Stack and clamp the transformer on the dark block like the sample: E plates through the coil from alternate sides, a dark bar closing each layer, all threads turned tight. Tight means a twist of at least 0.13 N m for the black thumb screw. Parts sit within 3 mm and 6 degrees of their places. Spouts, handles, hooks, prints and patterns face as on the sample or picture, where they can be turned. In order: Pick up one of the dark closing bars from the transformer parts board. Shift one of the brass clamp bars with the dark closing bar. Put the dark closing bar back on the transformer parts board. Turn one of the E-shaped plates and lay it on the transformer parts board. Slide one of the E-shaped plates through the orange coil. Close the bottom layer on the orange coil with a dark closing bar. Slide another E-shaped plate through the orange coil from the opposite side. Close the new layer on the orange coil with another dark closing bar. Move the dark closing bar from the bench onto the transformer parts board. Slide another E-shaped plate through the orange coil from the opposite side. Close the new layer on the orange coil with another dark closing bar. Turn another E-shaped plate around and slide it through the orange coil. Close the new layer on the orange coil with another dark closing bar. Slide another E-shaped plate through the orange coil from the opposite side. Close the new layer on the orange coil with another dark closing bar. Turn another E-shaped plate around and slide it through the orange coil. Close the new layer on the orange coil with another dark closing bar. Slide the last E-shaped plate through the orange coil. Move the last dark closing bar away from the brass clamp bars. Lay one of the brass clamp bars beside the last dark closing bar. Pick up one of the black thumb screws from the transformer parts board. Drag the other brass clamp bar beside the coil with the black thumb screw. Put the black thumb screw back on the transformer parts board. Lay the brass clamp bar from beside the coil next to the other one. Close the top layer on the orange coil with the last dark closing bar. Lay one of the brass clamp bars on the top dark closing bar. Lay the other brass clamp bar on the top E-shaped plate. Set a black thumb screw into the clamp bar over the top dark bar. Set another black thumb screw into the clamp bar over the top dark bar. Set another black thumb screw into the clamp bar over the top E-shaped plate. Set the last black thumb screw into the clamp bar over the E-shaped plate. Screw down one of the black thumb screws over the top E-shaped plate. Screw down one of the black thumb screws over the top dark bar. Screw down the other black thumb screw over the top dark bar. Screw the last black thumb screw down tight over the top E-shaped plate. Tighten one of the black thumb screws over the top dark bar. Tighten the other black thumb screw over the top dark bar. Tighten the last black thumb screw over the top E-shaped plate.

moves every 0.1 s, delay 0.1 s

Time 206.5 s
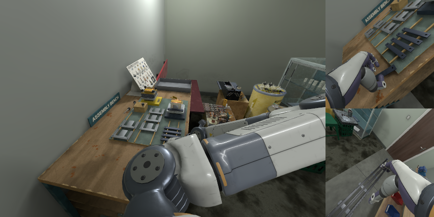C531 R642569246500600500599500512096t515488623i521606624m504606625r487607622l472604602e595547166 L514631361500599511590504457015t517474606i517431607m506457574r490459566l479461559e578531298 E583531

L500505500e500501504
L500503500e500500503
Le500500501
Le500500500
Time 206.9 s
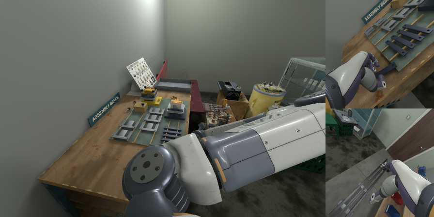C531 R642569246500600500599500512096t515488623i521606624m504606625r487607622l472604602e595547166 L514634360500599511590504457015t517474606i517431607m506457574r490459566l479461559e577531300 E583531

Le500500500
Le500500500
Le500500500
Le500500500
L500501500
L500504500
L500507501
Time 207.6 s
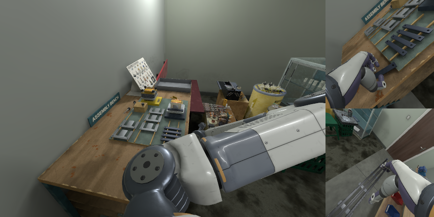C531 R642569246500600500599500512096t515488623i521606624m504606625r487607622l472604602e595547166 L514634360500599511590504457015t517474606i517431607m506457574r490459566l479461559e577531300 E583531

L500508501
L500507501
hold
hold
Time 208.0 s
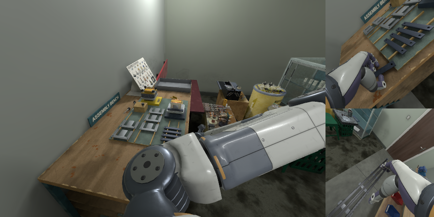C531 R642569246500600500599500512096t515488623i521606624m504606625r487607622l472604602e595547166 L514637361500599511590504457015t517474606i517431607m506457574r490459566l479461559e577532303 E583531

Lt501499500i500501500
Lt501495500i501505500
Li500505500
Li500505500
Li500505500
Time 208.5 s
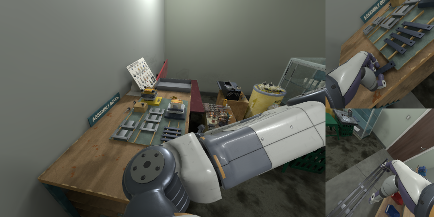C531 R642569246500600500599500512096t515488623i521606624m504606625r487607622l472604602e595547166 L514637361500599511590504457010t518471607i518435607m506457574r490459566l479461559e577532303 E583531

Lt500499500
Lt500498500i501505500
Lt500497500i501505500
Lt500500499i500501499
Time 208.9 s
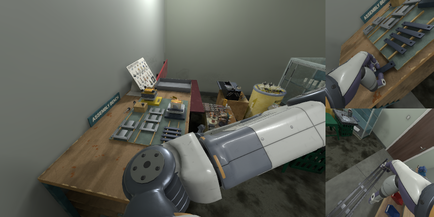C531 R642569246500600500599500512096t515488623i521606624m504606625r487607622l472604602e595547166 L514637361500599511590504457006t518469607i518440608m506457574r490459566l479461559e577532303 E583531

Lt500498498i500503498m500500498r500500499l500500499
Lt500497498m500500497r500500497l500500498
Lt501495498i501504498m500500497l500500497
Lt500495498i501505498m500500497r500500497
Li501506497m500500497r500500497l500500498
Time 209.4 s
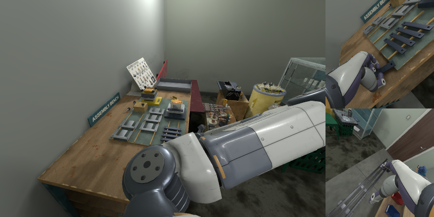C531 R642569246500600500599500512096t515488623i521606624m504606625r487607622l472604602e595547166 L514637361500599511590504457005t518468606i518440608m506456572r490460564l479461557e577532303 E583531

Lt500494497i501507497m500500497l501499498
Lm500500497r500500497l501499498
L500499500
L500496500m500500497r500499497l500500498
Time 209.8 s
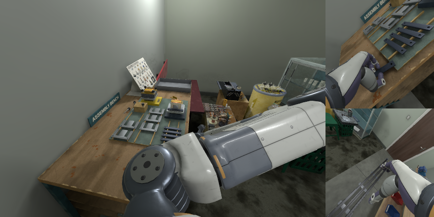C531 R642569246500600500599500512096t515488623i521606624m504606625r487607622l472604602e595547166 L514637361500599511590504457005t518468607i518439608m506456568r490460561l479460555e577532303 E583531

L500491500
L500486499m500500497r500499498l500500498
L500488499
Lm500499498r500499498l500499499
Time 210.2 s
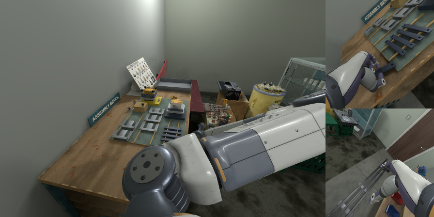C531 R642569246500600500599500512096t515488623i521606624m504606625r487607622l472604602e595547166 L514633361500599511590504457005t518468607i518440608m506456565r490459558l479460553e578532299 E583531

L500499500
hold
hold
hold
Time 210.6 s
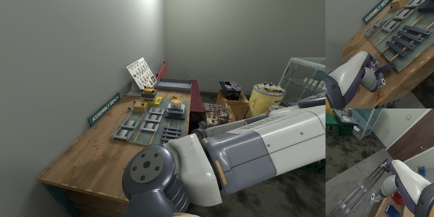C531 R642569246500600500599500512096t515488623i521606624m504606625r487607622l472604602e595547166 L514632360500599511590504457006t518468607i518440608m506455563r490458556l478459551e578531298 E583531

Le501501499
Le503507495
L501497504500502499500e502505496
L501494507500505499500e498495503
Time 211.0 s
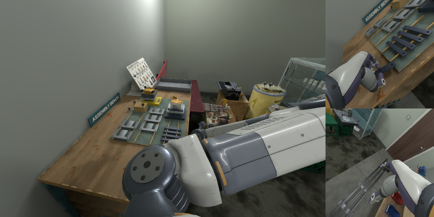C531 R642569246500600500599500512096t515488623i521606624m504606625r487607622l472604602e595547166 L514632360500599511590504457006t518468607i518440608m506455563r490458556l478459551e578533297 E583531

L501492513499509500500e493487513
L499493519499512501500e495492515
L499495525499515501500e504517506
L501497533498519501500
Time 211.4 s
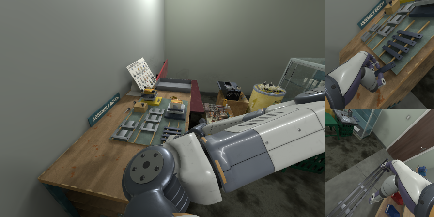C531 R642569246500600500599500512096t515488623i521606624m504606625r487607622l472604602e595547166 L515629366502599510585504447006t518468607i518440608m506455563r490458556l478459551e577530301 E583531

L504498541498525501500
L504499548499529501500
L503499553499532501500
L502500554499533501500
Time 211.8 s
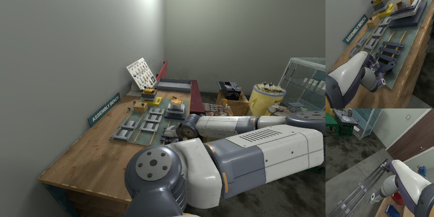C531 R642569246500600500599500512096t515488623i521606624m504606625r487607622l472604602e595547167 L515629382503600506563503422006t518468607i518440608m506455563r490458556l478459551e580551305 E583531

L501500554499533502500e482543543
L502500553499532502500e478535544
L502499551499530502500e474524545
L502500545499527501500e474515541
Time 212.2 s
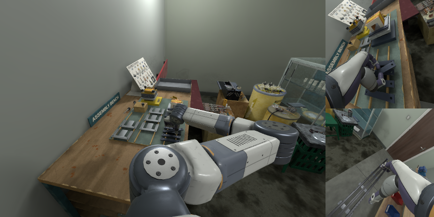C531 R642569246500600500599500512096t515488623i521606624m504606625r487607622l472604602e595547166 L517628404502600503520502402006t518468607i518440608m506455563r490458556l478459551e574568321 E583531

L501500539500524501500e475511535
L501501532500520501500e477506530
L501502525500515501500
L500506515500508500500
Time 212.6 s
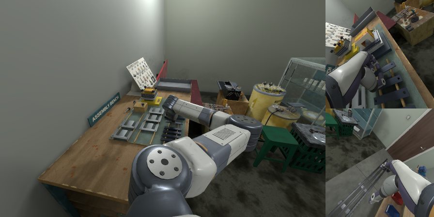C531 R642569246500600500599500512096t515488623i521606624m504606625r487607622l472604602e595547166 L517628421500600501485501401006t518468607i518440608m506455563r490458556l478459551e564573336 E583531

L500509507501503500500
L500511502
L500510500
L500506500
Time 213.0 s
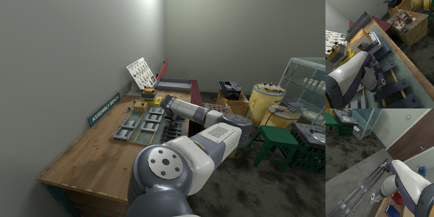C531 R642569246500600500599500512096t515488623i521606624m504606625r487607622l472604602e595547166 L518632426500600501477501403006t518468607i518440608m506455563r490458556l478459551e560575340 E583531

hold
hold
Lt500495498r499499500l500499499
Lt500498499i500503499l500499500
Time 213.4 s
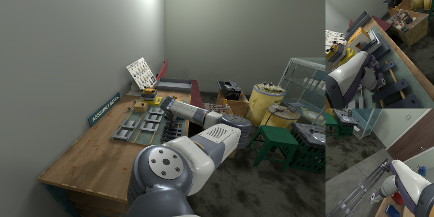C531 R642569246500600500599500512096t515488623i521606624m504606625r487607622l472604602e595547166 L517633426500600502477502403006t518468607i518440608m506455563r490458556l478459551e560576340 E583531

Lt500501500i500499500r500501500l500501500
Lt500503500i500497500r501501500l500501501
Lt500505501i500495500
Lt500506501i499492500m500501504r500501502l501501502
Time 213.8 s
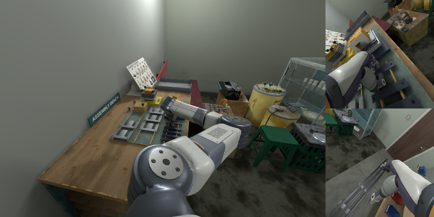C531 R642569246500600500599500512096t515488623i521606624m504606625r487607622l472604602e595547166 L517633426500600502477502403008t518470607i518438608m506455563r491458556l478459551e560576340 E583531

Lt499504500m500501507r500501506l501502503
Lt499502499m500502507l501501505
Lm500500506
Lm500500504r499500502l500500502
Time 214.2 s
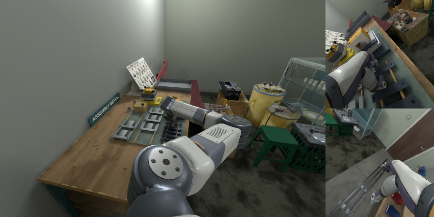C531 R642569246500600500599500512096t515488623i521606624m504606625r487607622l472604602e595547166 L517633426500600502477502403016t517475607i517431608m506457570r491459562l479461556e560576340 E583531

Lm500499503r499500502l500500502
hold
Lr500500502l500500502
Lm500500501r500500502
L500495500
L500487500
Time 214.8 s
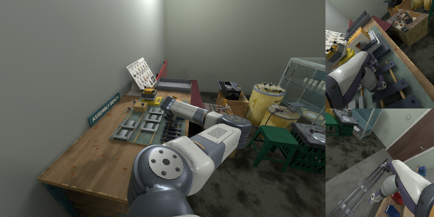C531 R642569246500600500599500512096t515488623i521606624m504606625r487607622l472604602e595547166 L518633426500600502477502403017t517475607i517431608m506456574r490460565l478461559e560576340 E583531

L500473500l501500501
L500459500
L500451500
L500451499e501475504
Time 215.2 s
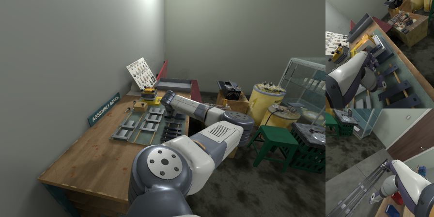C531 R642569246500600500599500512096t515488623i521606624m504606625r487607622l472604602e595547166 L518622426500600502477502403016t517475607i517431608m506456574r490460566l479461560e561571340 E583531

L499465500
L499484500
hold
hold
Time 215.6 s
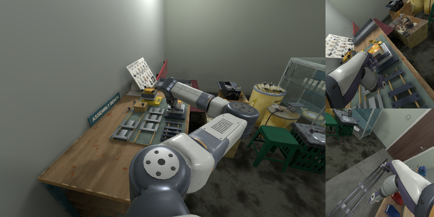C531 R642568246500600500599500512096t515488623i521606624m504606625r487607622l472604602e595546167 L517608426500600502477502403016t517475607i517431608m506456574r490459566l479461560e562564341 E583531

hold
hold
hold
Lt501506507i499490505m500498507r500500503
Lt501524515i499468508m498485527r499496521l500501510
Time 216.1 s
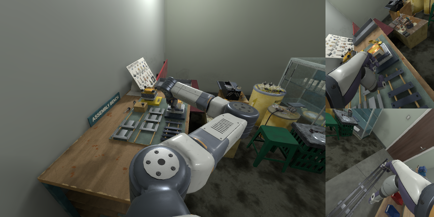C531 R642568246500600500599500512096t515488623i521606624m504606625r487607622l472604602e595546167 L517608426500600502477502403016t517475607i517431608m506456574r490459566l479461560e561564341 E583531

Lt500544510i502453503m497447540r497468545l498490533
Lt497553493i505454495m498424527r497426541l493453543
Lt496538487i505470491m500429506r498417517l489419517
Li503485493m501459492r500441495l493428494
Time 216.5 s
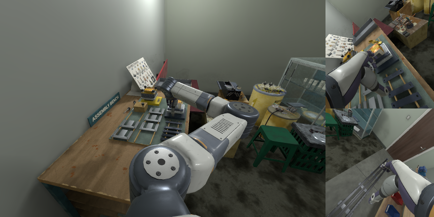C531 R642568246500600500599500512096t515488623i521606624m504606625r487607622l472604602e595546166 L517608426500600502477502403096t517516619i518385614m503411616r487431612l477451594e561564341 E583531

Lt500508494r501480493l496460482
Lt501503497r501492495l500487488
L499499500499499500500t501496503i500509507m500508507r500507506l503510508
L493496500499496499500t500488509i500513510m500512510r500510509l503511510
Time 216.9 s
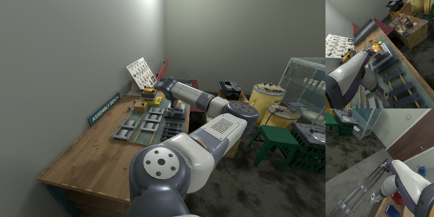C531 R642568246500600500599500512096t515488623i521606624m504606625r487607622l472604602e595546166 L517608426500600502477502403096t515536608i521370607m504370608r487374607l469378588e561564341 E583531

L484495499500491498500t500488509i500512510m500512510r500511509
L472500498500484497500t500489506i500511508m500512508r500512508l501510508
L461507498500477496500t500494503i500512507m500513507r500513506l500510507
L452512497500471495500t500496502i500514507m500513506r500513505l500510506
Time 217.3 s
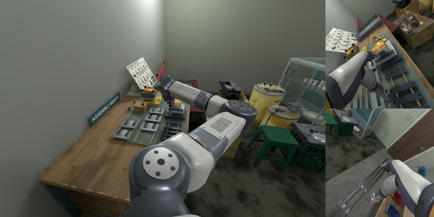C531 R642568246500600500599500512096t515488623i521606624m504606625r487607622l472604602e595546167 L511607425502600501490501401096t515524616i521383618m504383620r488384617l472390599e560563343 E583531

L449515497501468494500t500497502i500512505m500512503r500512502l500508504
L448515497502467494500t500496503i500511503m500511501r500507501
L447515496503468495500t500492504i500508501m500505500r500505500
L448515496503468495500t500492504m500504500r500503500
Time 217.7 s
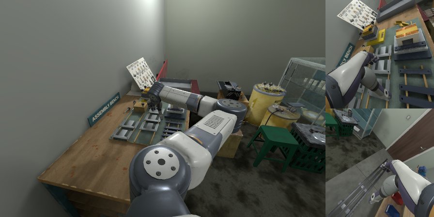C531 R642568246500600500599500512096t515488623i521606624m504606625r487607622l472604602e595546166 L491613424510599505534501406096t515519620i521399625m504399625r488400622l472402605e555564347 E583531

L449514496503468496500t500488503e483497514
L452513496504470496500t500492502i500499500m500501500
L456513496504473497500t500496501i500502500m500502500
L461512496503475498500t500496500i500500499m500501500
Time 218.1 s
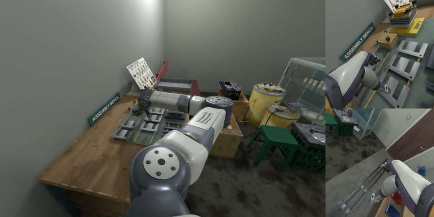C531 R642569246500600500599500512096t515488623i521606624m504606625r487607622l472604602e595547166 L469619423513598515572501431088t515506624i521404626m504403625r488403622l472403606e548564354 E583531

L468510498503479499500t500495501i500502500m500502500
L475509498503483499500t500497500i500499500m500499500l501502501
L480508498502487499500
L488508499501493500500i500499500m500499500
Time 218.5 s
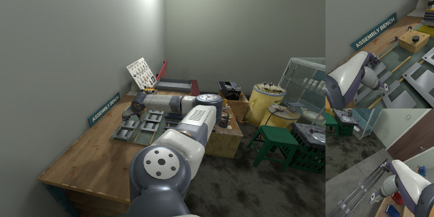C531 R642569246500600500599500512096t515488623i521606624m504606625r487607622l472604602e595547166 L455623422509597523590502457083t515502625i521405625m504404625r488403622l472403606e541564358 E583531

L495507500
L498505500
L499503500500500500500
L500501500
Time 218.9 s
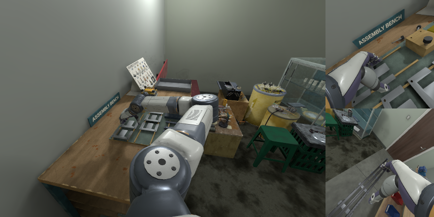C531 R642569246500600500599500512096t515488623i521606624m504606625r487607622l472604602e595547166 L451626422508597525593502463084t515503624i521404625m504403625r488403622l473405607e539565359 E583531

hold
hold
Lm500497500r500498500l500502501
Li501494499m500494500r500494499l500495498
Lr499495499l498496498
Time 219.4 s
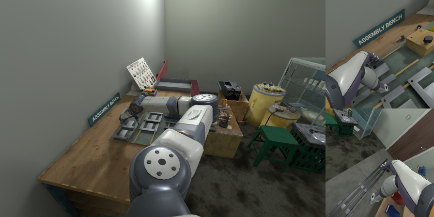C531 R642569246500600500599500512096t515488623i521606624m504606625r487607622l472604602e595547166 L451626422508597525593502463085t515503624i521404625m504402625r488402622l473405607e539565359 E583531

Li501494499m500494499r499495499l498499499
Li501495498m500494499r499495499l497499499
Li501495498m500494499r500495499l498497499
Li500495498m500494499r500495498l498496498
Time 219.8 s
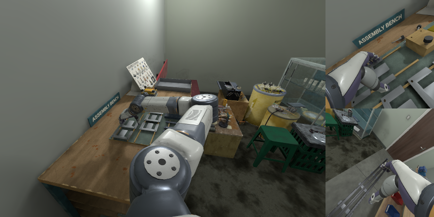C531 R642569246500600500599500512096t515488623i521606624m504606625r487607622l472604602e595547166 L451626422508597525593502463093t515502624i522396624m504394624r487395620l470402605e539565359 E583531

Li500495498m500494499r500495498l499497498
Li500495498m500494499r500495498l499498499
Li500495498m500494499r500495498l499496498
Li500495498m500494498r500495498l499496498
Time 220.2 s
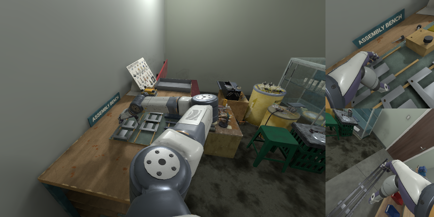C531 R642569246500600500599500512096t515488623i521606624m504606625r487607622l472604602e595547166 L451626422508597525593502463096t515502624i522390621m504386623r487389618l468397603e539565359 E583531

Li501495498m500495499l500498499
Li501495498m500496499l500498499
Li501495498r499499500l500498499
Li500495497m500498499
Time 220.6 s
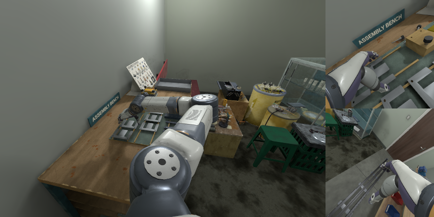C531 R642569246500600500599500512096t515488623i521606624m504606625r487607622l472604602e595547166 L451626422508597525593502463096t515503624i523383619m504380622r486385616l468394601e539565359 E583531

Li500495497m500498500r500499500l499498499
Li500495497r500499500
Li500498499m500499500r500498500
Li500499500m500498500l499498499
Li500499500r500498500
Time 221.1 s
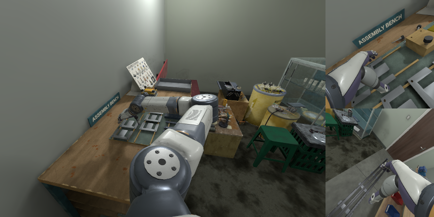C531 R642569246500600500599500512096t515488623i521606624m504606625r487607622l472604602e595547166 L451626422508597525593502463096t515503624i523377615m504378622r486383616l467392600e539565359 E583531

Li500498499r500498499
Li500497498m500498499r500497499l500498499
Lm500497499
Ll500498499
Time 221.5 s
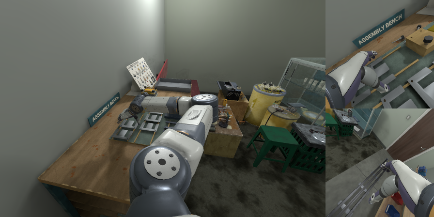C531 R642569246500600500599500512096t515488623i521606624m504606625r487607622l472604602e595547166 L451626422508597525593502463096t515503624i523374614m504375621r486379615l466390598e539565359 E583531

Lr500498499
hold
Ll499499499
Lr500498500l499498498
L500503500
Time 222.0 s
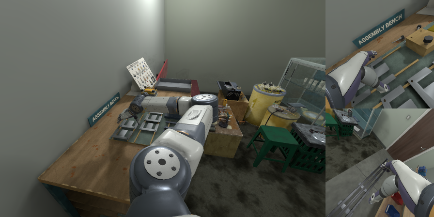C531 R642569246500600500599500512096t515488623i521606624m504606625r487607622l472604602e595547166 L451626422508597525593502463096t515503624i523373613m504373620r486377614l466389597e539565359 E583531

L500507500r500499500
L500509500l499497497
L500509500
L498507500l499497497
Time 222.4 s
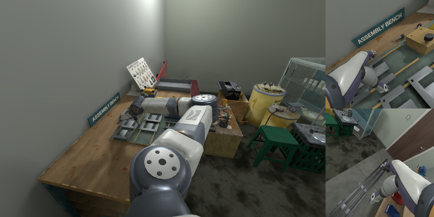C531 R642569246500600500599500512096t515488623i521606624m504606625r487607622l472604602e595547166 L451629422508597525593502463096t515503624i523373613m504373620r486375614l465386595e539565359 E583531

L495504501l499496496
Ll499496496
L498500500l499496496
Ll499496496
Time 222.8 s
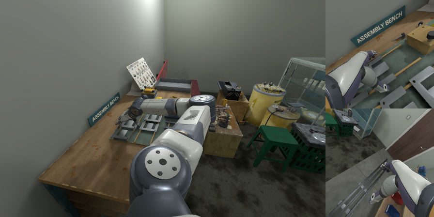C531 R642569246500600500599500512096t515488623i521606624m504606625r487607622l472604602e595547166 L450631422508597525593502463096t515503624i523373613m504373620r486375614l463382591e537566360 E583531

Ll499497496
Lm500504501r500502501l499498497
Lm500507503r501507504
Lm500507503l499499499
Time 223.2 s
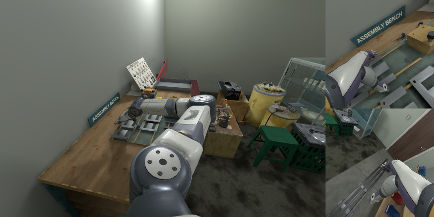C531 R642569246500600500599500512096t515488623i521606624m504606625r487607622l472604602e595547166 L450631422508597525593502463096t515503624i523373613m504374621r486376615l462378586e537566360 E583531

Lm500507503r501507503
Lm500507502r501507503
Lm500507502r501507503
Lm500507502r500507503
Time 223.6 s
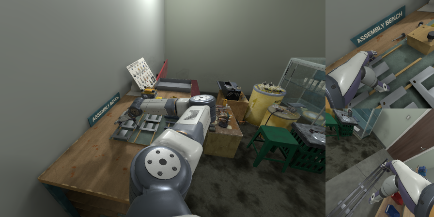C531 R642569246500600500599500512096t515488623i521606624m504606625r487607622l472604602e595547166 L450631422508597525593502463096t515503624i523373613m504382624r487384619l461377585e537566360 E583531

Lm500507502r500507503
Lm500507502r500507502
Lm500507502r500507502
Lm499507502
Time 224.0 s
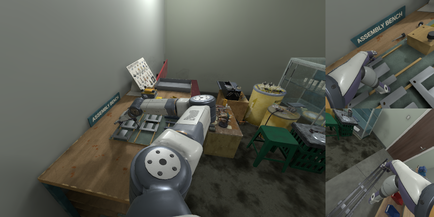C531 R642569246500600500599500512096t515488623i521606624m504606625r487607622l472604602e595547166 L450630422508597525593502463096t516506624i523373613m504387625r487390621l461377585e537566360 E583531

Lm499507502r501506501
hold
hold
L501496500
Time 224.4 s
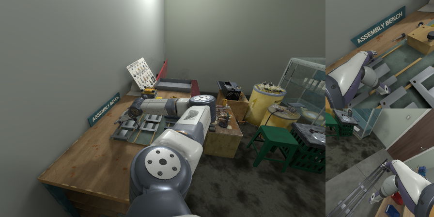C531 R642569246500600500599500512096t515488623i521606624m504606625r487607622l472604602e595547166 L450630422508597525593502463096t516508623i523373613m503390626r487393622l461377585e537566360 E583531

L503489501
L511485503
L520483504
L532485506
